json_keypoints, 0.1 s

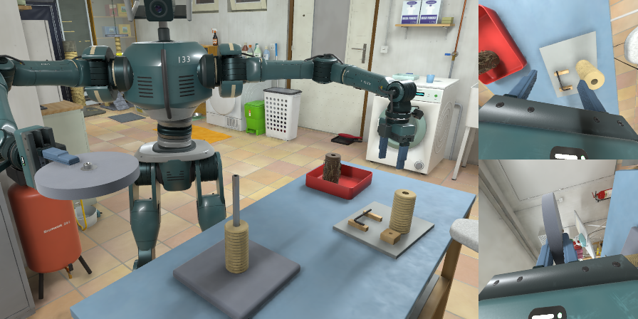R 679 -134 357, 63 78 0, 0 0 -100, 18. L 347 669 194, -1 1 -100, 100 7 0, 80. Base. Camera 1275 79 587, -92 12 -36, 14 99 -1
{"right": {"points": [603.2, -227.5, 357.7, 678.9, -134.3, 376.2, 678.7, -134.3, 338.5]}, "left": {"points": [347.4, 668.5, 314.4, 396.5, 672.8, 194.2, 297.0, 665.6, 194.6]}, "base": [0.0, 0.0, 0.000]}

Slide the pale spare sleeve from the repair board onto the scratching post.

{"right": {"points": [603.2, -227.6, 357.7, 678.8, -134.4, 368.0, 678.7, -134.3, 347.8]}, "left": {"points": [359.8, 663.5, 315.4, 411.6, 658.4, 195.1, 306.9, 670.1, 195.7]}, "base": [0.0, 0.2, 0.000]}
